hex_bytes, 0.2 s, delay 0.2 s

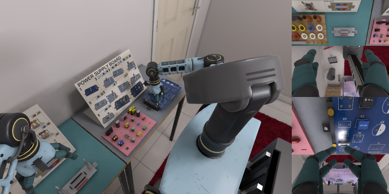R 97 744 659, 24 95 -18, 60 -1 80, 19, tips 18 -17 131, 19 18 131, -19 17 131, -19 -17 131. L -268 495 164, 0 100 0, 61 0 79, 112, tips 19 66 131, 19 -66 131, -19 -66 131, -19 66 131. Base. Camera 814, 1 73 68, 100 -2 0

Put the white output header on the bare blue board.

8185A37F28027AD7FAE2380080C8098007E97FB8007EA7FC8008147FD800800800800800800000800800800800800800800800800800800800800800800
